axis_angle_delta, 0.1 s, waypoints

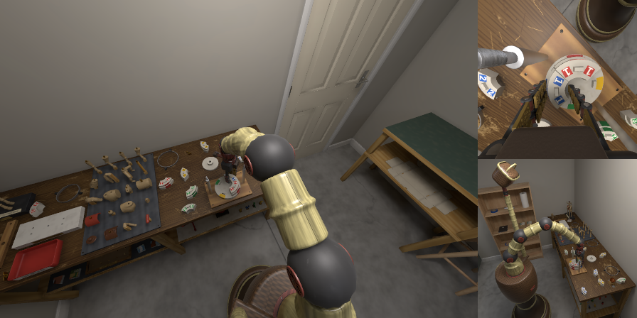R 501 471 901, 0 0 -100, -100 2 0, 50. Base. Head 23 53. Camera 46 227 1761, 55 23 -80, 39 -92 0

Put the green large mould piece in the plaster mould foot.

position: 0.1 0.0 0.6; rotation: 0.80 0.60 0.00 0.7
